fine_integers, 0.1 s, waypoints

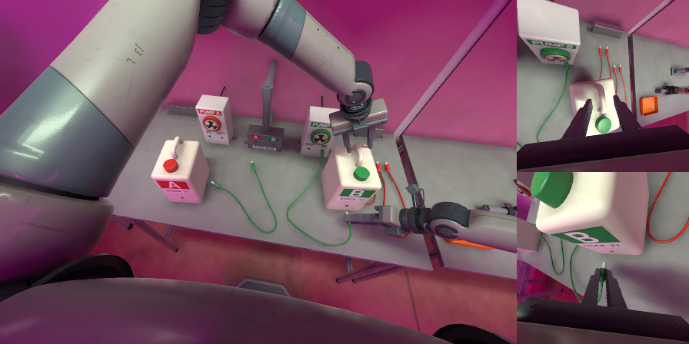R 431 -256 67, 22 57 -79, 8 -82 -57, 14. L 602 -232 249, 19 -42 -89, 9 -90 44, 50. Base. Camera 125 9 726, 56 10 -82, 17 -99 0
43059,-25633,6705,-25047,-44,-3160,1434,60201,-23227,24947,26841,1730,2248,5011,0,0,0

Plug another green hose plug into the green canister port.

44181,-26252,6105,-24996,-49,-3117,36,60799,-24341,22547,26839,1741,2258,4511,55,-11,-1
